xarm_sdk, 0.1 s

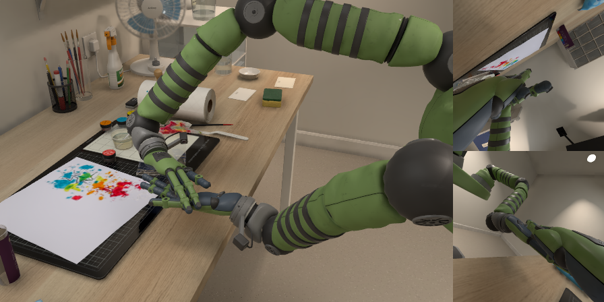R 576 -408 41, -1 58 -82, 5 81 58, 27, tips 62 122 84, 27 156 120, 4 172 122. L 580 -394 195, 38 -41 83, -49 67 55, 30, tips 64 -121 85, 27 -162 114, 3 -171 122. Camera 821 330 646, -37 -78 -50, -90 43 1
right.set_servo_cartesian([575.6, -407.5, 40.9, 144.6, -2.0, 177.9])
right.set_gripper_position(194)
right.move_thumb(62.3, 121.8, 84.4)
right.move_index(26.9, 155.6, 119.6)
right.move_middle(4.0, 172.1, 121.5)
left.set_servo_cartesian([580.2, -394.3, 194.6, 33.6, 3.1, 38.0])
left.set_gripper_position(216)
left.move_thumb(63.9, -121.4, 84.8)
left.move_index(27.2, -161.6, 113.7)
left.move_middle(2.9, -171.0, 122.0)

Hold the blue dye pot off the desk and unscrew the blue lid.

right.set_servo_cartesian([575.0, -406.3, 47.5, 144.9, -2.7, 173.4])
right.set_gripper_position(182)
right.move_thumb(62.4, 121.8, 84.3)
right.move_index(25.9, 155.6, 119.6)
right.move_middle(4.0, 169.7, 123.9)
left.set_servo_cartesian([579.9, -393.7, 191.3, 34.6, 3.5, 37.9])
left.set_gripper_position(208)
left.move_thumb(63.8, -121.8, 85.7)
left.move_index(26.2, -156.6, 118.7)
left.move_middle(3.8, -172.0, 121.0)
